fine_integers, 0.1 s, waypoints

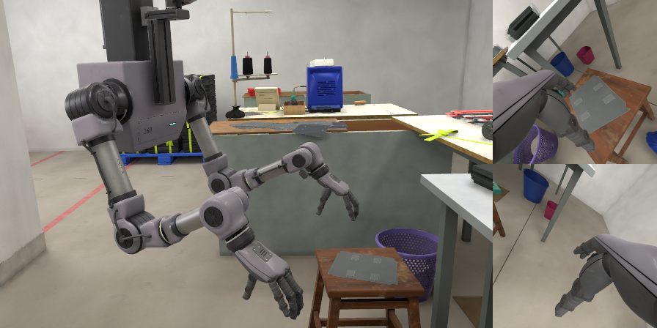R 552 -286 643, 0 0 -100, 100 0 0, 96, tips 15 -12 123, 26 105 124, 5 106 125, -16 106 122, -40 102 103. L 556 281 633, 0 0 -100, -100 0 0, 96, tips 15 11 123, 26 -105 125, 5 -106 125, -16 -105 122, -40 -101 104. Base. Camera 854 -1012 1147, -42 87 -25, 90 43 -3
55233,-28645,64286,-22214,-22213,2,9600,1501,-1207,12306,2592,10544,12443,500,10634,12532,-1610,10619,12174,-3972,10202,10318,55617,28093,63297,22245,-22142,-37,9600,1505,1148,12325,2586,-10486,12464,500,-10560,12527,-1602,-10523,12173,-3958,-10138,10354,0,0,0

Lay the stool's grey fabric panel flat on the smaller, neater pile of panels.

55264,-28644,64294,-22215,-22215,0,9600,1499,-1201,12307,2591,10539,12445,500,10631,12533,-1610,10615,12175,-3972,10200,10320,56043,27854,59356,22216,-22212,-1,7832,1513,-98,12398,2452,-9160,12556,500,-9190,12527,-1474,-9221,12173,-3819,-9361,10745,-3,8,-1
